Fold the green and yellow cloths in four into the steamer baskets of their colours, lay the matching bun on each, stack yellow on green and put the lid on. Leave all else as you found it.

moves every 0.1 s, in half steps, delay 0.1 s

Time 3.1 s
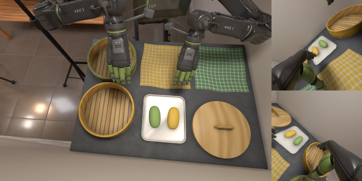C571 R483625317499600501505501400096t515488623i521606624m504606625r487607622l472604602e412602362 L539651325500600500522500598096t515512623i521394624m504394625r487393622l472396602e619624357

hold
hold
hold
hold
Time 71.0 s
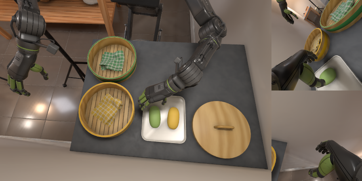C571 R398625300486597480447475419070t515504624i521589625m504589625r488590621l473591609e385599400 L511658288497593464600502497076t515499624i521408626m504407626r487408622l472407608e575632363

L512502479
L504498494
L502496500498498500500
hold
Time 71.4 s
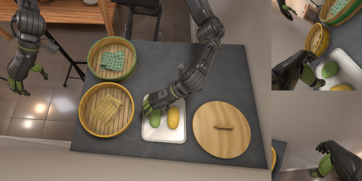C571 R397625301486597480447475419070t515504624i521589625m504589625r488590621l473591609e385599400 L514658283499592461600500497076t515499624i521408626m504407626r487408622l472407608e572631362

hold
L500524498500502500500
L499550492500504500500
L499570492500504500500e486520501
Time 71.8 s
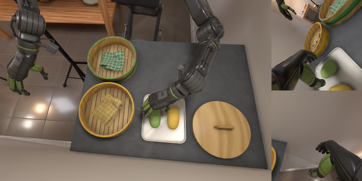C571 R397625301486597479447475419070t515504624i521589625m504589625r488590621l473591609e385599400 L514662282499592461600500497076t515499624i521408626m504407626r487408622l472407608e572632362

L498574496e488526503
L500564500e490528505
L500546504
L502520504
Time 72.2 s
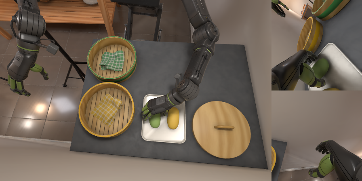C571 R398625301486597480447475419070t515504624i521589625m504589625r488590621l473591609e385599400 L514677281498592461600500496076t515499624i521408626m504407626r487408622l472407608e570637363

L500506504
L500498502
Lt500494500i500505500m500506500r500505500l500505501
Lt500488500i500511500m500512500r500511500l500512501
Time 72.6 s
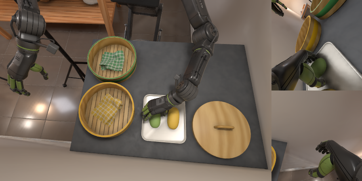C571 R397625301486597479447475419070t515504624i521589625m504589625r488590621l473591609e385599400 L514678281498592461600500496076t515498624i521408626m504408626r487408622l472407608e569639363

Lt500488500i500511500m500512500r500511500l500512501
Lt500489500i500511500m500512500r500511500l500508499
Lt500490500i500511500m500507500r500510500
Lt500499500i501500500m500500499r500503500
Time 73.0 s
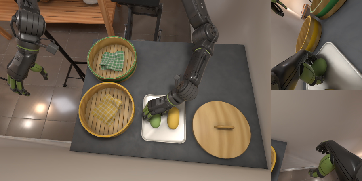C571 R397625301486597480447475419070t515504624i521589625m504589625r488590621l473591609e385599400 L514678281498592461600500496053t515487625i521420626m504420626r487422622l473421609e569639363

Lt500494500i500499500m500500499
Lt500492499i500500499
Lt500490499i500503500m500504500r500502499l500502500
Li500505500l500503500
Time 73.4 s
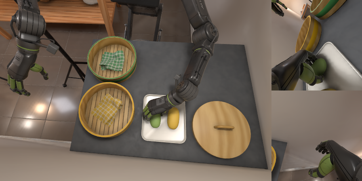C571 R398625301486597480447475419070t515504624i521589625m504589625r488590621l473591609e385599400 L514678281498592461600500496051t515485625i521420625m504419625r487423622l473422609e569639363

Li500506500m500506499
hold
Lm500504499
hold
L502494502t500491499i500505500m500504500l500502500
L500484502
L500462504
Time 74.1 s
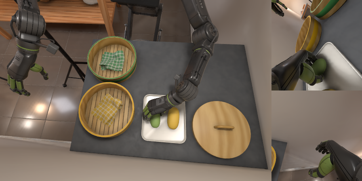C571 R397625301486597480447475419070t515504624i521589625m504589625r488590621l473591609e385599400 L514678281498592461600500496047t515484624i521422626m504422625r487425621l473425609e569639363

L495438510
L486420523
L473414540
L457420561t499492499i500505499m500504499
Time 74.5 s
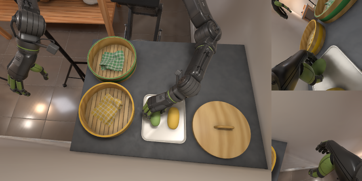C571 R398625301486597480447475419070t515504624i521589625m504589625r488590621l473591609e385599400 L513667283498592461600500496046t515483624i521422626m504422626r487425621l472426609e571635363

L447434580t499491499i500506499m500506499l500501500e518482501
L436456595e518490505
L431474601e512498505
L427488606
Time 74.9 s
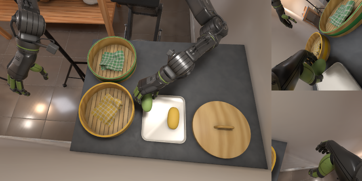C571 R397625301486597480447475419070t515504624i521589625m504589625r488590621l473591609e385599400 L502653298499592460600500496045t515483624i521424625m504424626r487425621l472427609e576631364

L427494608
L427496608
L427498608
L425496608
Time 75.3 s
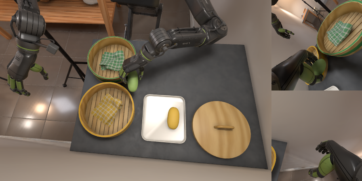C571 R397625301486597480447475419070t515504624i521589625m504589625r488590621l473591609e385599400 L486652321499592461600500496044t515483624i521424625m504424626r487425621l472427609e575633364

L427496608
L427498606502502500500
L429500605
L438500591
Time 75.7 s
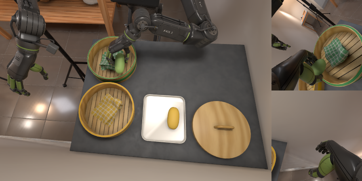C571 R397625301486597480447475419070t515504624i521589625m504589625r488590621l473591609e385599400 L469652344499592461600500495043t515482624i521424625m504424626r487425621l472427609e564634360

L452500574500500502500
L470500548
L488500525
L497500510
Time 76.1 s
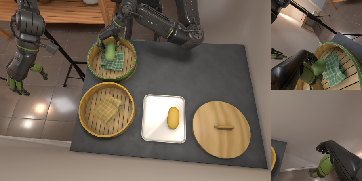C571 R397625301486597480447475419070t515504624i521589625m504589625r488590621l473591609e385599400 L458653359498592461600500495043t515482624i521424625m504424626r487425621l472427609e551635358

hold
hold
hold
L502514500
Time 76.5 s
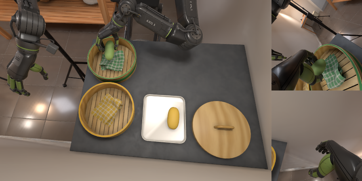C571 R397625301486597480447475419070t515504624i521589625m504589625r488590621l473591609e385599400 L457653360498592461600500495043t515482624i521424625m504424626r487425621l472427609e550635358

L502532500
L502552500
L502562500498498500500
L502562500
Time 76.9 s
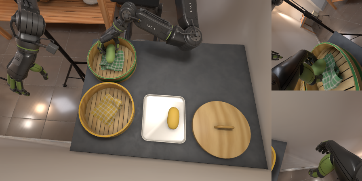C571 R397625301486597480447475419070t515504624i521589625m504589625r488590621l473591609e385599400 L457662360498592461600500495043t515482624i521424625m504424626r487425621l472427609e552639359

L502554502
L502540502
L502528502t501494499i500503499m500503499
L502512502t500498500i500501500m500501500
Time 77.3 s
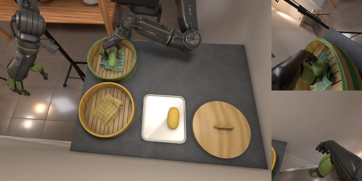C571 R397625301486597480447475419070t515504624i521589625m504589625r488590621l473591609e385599400 L457673360499592461600500496043t515482624i521424625m504424626r487425621l472427609e554646362

L502502502t500501500i500499500m500499500r500499500l500499500
Lt500503500i500497500m500496500r500496500l500496500
Lt500505500i500495500m500495500r500494500l500494500
Lt500513500i500487500m500488500r500487500l501485500
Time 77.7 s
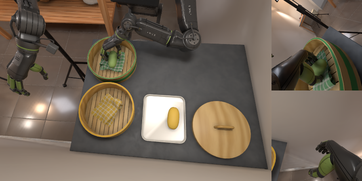C571 R397625301486597480447475419070t515504624i521589625m504589625r488590621l473591609e385599400 L457674360499592461600500496049t515485624i521422625m504421626r487423621l472425609e554647363

Lt500511500i500490500
Lt500506500
Li500499500m500499499l500497499
hold
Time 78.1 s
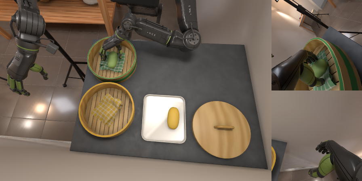C571 R397625301486597480447475419070t515504624i521589625m504589625r488590621l473591609e385599400 L457674360499592461600500496070t515495624i521411625m504411626r487411621l473411609e554647363

hold
hold
L502492502
L502482502
L502460500
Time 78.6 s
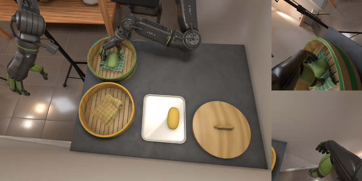C571 R397625301486597480447475419070t515504624i521589625m504589625r488590621l473591609e385599400 L457674360499592461600500496069t515495625i521411625m504412625r487411621l473409608e554647363

L504438496
L515426485500502500500e509450483
L533430469t500504500i500497500m500496500r500496500l500497499
L555450446500502500500
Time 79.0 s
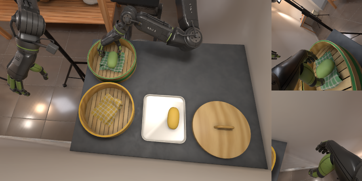C571 R397625301486597480447475419070t515504624i521589625m504589625r488590621l473591609e385599400 L458662358498592461600500495069t515495625i521411625m504412625r487411621l473409608e554640360

L574474426502502500500
L587488413502504500500
L592496409
L592500409500502500500
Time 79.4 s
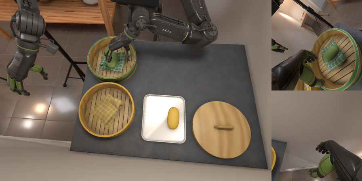C571 R397625301486597480447475419070t515504624i521589625m504589625r488590621l473591609e385599400 L473655344497592462600500493076t515499625i521408625m504408625r487407621l473406607e569634362

L590500409498504500500
L590500407498504500500
L590502407500504500500
L590504409
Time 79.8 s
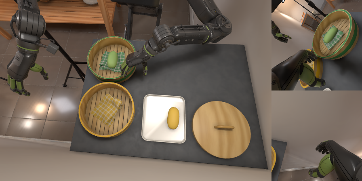C571 R397625301486597480447475419070t515504624i521589625m504589625r488590621l473591609e385599400 L493655324496592461600500491076t515499625i521408625m504408625r487407621l473406607e582633368

L590506409500502500500
L590506409498504498500
L590506409498504498500
L588502409498504500500
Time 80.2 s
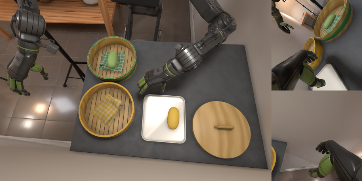C571 R398625301486597480447475419070t515504624i521589625m504589625r488590621l473591609e385599400 L512657304495592462599500488076t515499625i521408625m504408625r487407621l473406607e586632369

L586504411
L575502422498502498500
L561502437498502498500
L539500461
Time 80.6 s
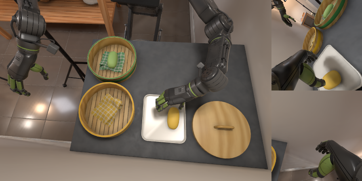C571 R398625300486597480447475419070t515504624i521589625m504589625r488590621l473591609e385599400 L531658285494592462599501486076t515499625i521408625m504408625r487407621l473406607e579629365

L519498484
hold
L500498502
hold
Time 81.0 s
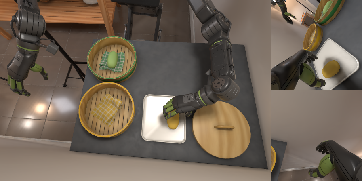C571 R398625301486597480447475419070t515504624i521589625m504589625r488590621l473591609e385599400 L536658279493592462599501485076t515499625i521408625m504408625r487407621l473406607e575627363

hold
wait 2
L498496504
hold
hold
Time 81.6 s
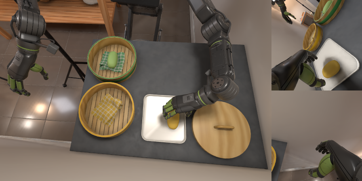C571 R398625301486597480447475419070t515504624i521589625m504589625r488590621l473591609e385599400 L536659279494592461599500485076t515499625i521408625m504408625r487407621l473406607e575627363

hold
L500496502502488504500
L498498502501476508500
L498500502501460512500e540516521
L500500502503448514500
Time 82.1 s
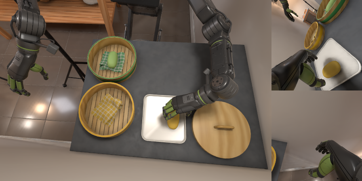C571 R398625301486597480447475419070t515504624i521589625m504589625r488590621l473591609e385599400 L536659279495592462600503494076t515499625i521408625m504408625r487407621l473406607e577628364

L500500502503442516500
L496498500503442518500
L496498500503442518500
L496498500503442518500
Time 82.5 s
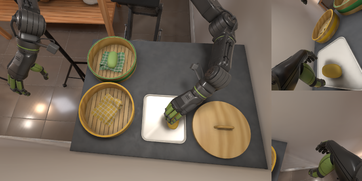C571 R398625301486597480447475419070t515504624i521589625m504589625r488590621l473591609e385599400 L536659278500593462593514534076t515499625i521408625m504408625r487407621l473406607e587632370

L498500500503442518500
L498498498503442518500
L498500498503442518500
L498500498503442518500
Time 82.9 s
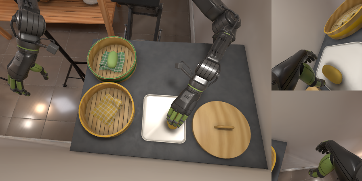C571 R398625301486597480447475419070t515504624i521589625m504589625r488590621l473591609e385599400 L536659278503594465568524569076t515499625i521408625m504408625r487407621l473406607e591633373

L498498500503442518500
L496496498503442518500
L498500498505442516500
L498500498505442516500
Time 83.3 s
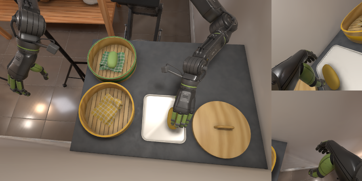C571 R398625301486597480447475419070t515504624i521589625m504589625r488590621l473591609e385599400 L536660277504595468529529591076t515499625i521408625m504408625r487407621l473406607e589636373

L500498498503442516500e460506477
L500498498503442516500
L500498498503442516500
L498500498503442516500
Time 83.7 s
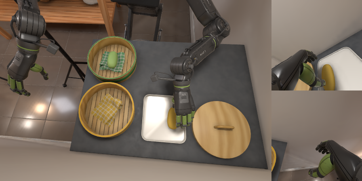C571 R398625301486597480447475419070t515504624i521589625m504589625r488590621l473591609e385599400 L536660276505596473485527595076t515499625i521408625m504408625r487407621l473406607e581638368

L500500498503442516500
L500498498505442516500
L500498498505442516500
L498498498503442516500
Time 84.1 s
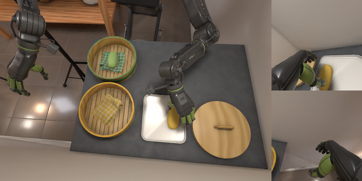C571 R397625301486597480447475419070t515504624i521589625m504589625r488590621l473591609e385599400 L536661276503597477443520579076t515499625i521408625m504408625r487407621l473406607e569639363

L500500498503442516500e436480479
L500498498503442516500
L502500498503444516500
L500506500503448516500
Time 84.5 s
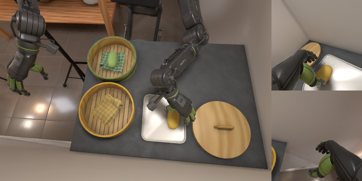C571 R397625301486597480447475419070t515504624i521589625m504589625r488590621l473591609e385599400 L536661275499598480413509548076t515499625i521408625m504408625r487407621l473406607e556636359

L502522500501462510500
L502540502501478506500
L502554502500490502500
L502560502
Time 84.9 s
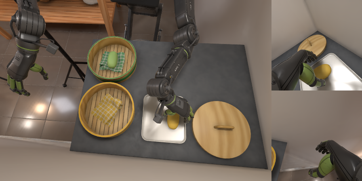C571 R397625301486597480447475419070t515504624i521589625m504589625r488590621l473591609e385599400 L535666274496598481402501521076t515499625i521408625m504408625r487407621l473406607e546633358

L502552504500500500500
L502536504t500495500i500505500m500506500r500507500l500508502
L500516504t500489500i500512500m500512500r500513500l500516502
L500504502t500489500m500512500r500513500l500515501
